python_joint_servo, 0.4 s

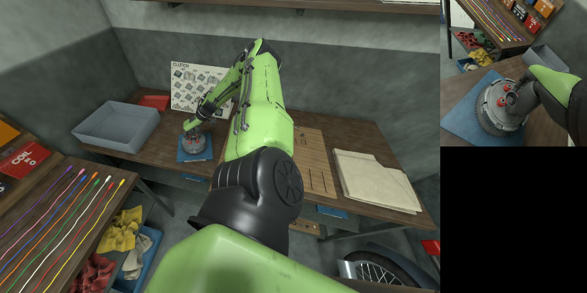R joints -52 104 85 24 78, 418 -479 83, 0 0 -100, 84 54 1, 20, tips 15 22 124, 15 71 125, 7 44 65, -10 42 57. Torso joints 770. Base. Head -66 52. Camera 81 -69 668, 25 -56 -79, -91 -41 0
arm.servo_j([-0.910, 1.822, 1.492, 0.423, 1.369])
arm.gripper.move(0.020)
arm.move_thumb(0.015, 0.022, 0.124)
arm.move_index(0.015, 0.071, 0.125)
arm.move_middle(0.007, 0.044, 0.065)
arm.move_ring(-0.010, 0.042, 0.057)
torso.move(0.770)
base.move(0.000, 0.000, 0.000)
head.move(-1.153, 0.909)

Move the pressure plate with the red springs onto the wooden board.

arm.servo_j([-0.912, 1.822, 1.495, 0.418, 1.367])
arm.gripper.move(0.005)
arm.move_thumb(0.016, 0.036, 0.121)
arm.move_index(0.017, 0.058, 0.122)
arm.move_middle(0.007, 0.045, 0.063)
arm.move_ring(-0.010, 0.042, 0.056)
torso.move(0.777)
